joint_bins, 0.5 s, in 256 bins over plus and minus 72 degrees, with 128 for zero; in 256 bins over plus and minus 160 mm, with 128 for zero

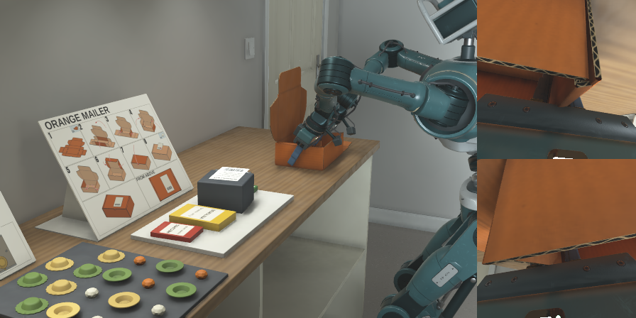R joints 107 29 -121 109 -119 60 -87, 521 -110 18, 54 0 -84, 1 100 0, 21. L joints 110 32 -123 112 -116 58 -91, 509 123 24, 50 -2 -87, 2 100 -1, 22. Torso joints 358. Base. Camera -134 1888 548, 41 -87 -27, -90 -43 0

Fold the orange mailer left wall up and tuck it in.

135 131 131 135 135 133 127 80 128 128 128 128 128 128 128 51 128 128 128 128
